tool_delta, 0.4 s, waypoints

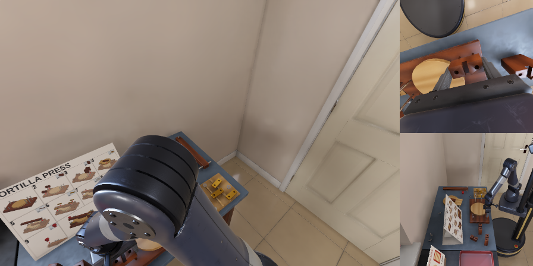R -255 658 163, 0 100 -1, -79 0 -61, 69. Base. Camera 1566, 0 61 79, 100 0 0

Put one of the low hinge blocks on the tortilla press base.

R500500512500500500490 B500500500
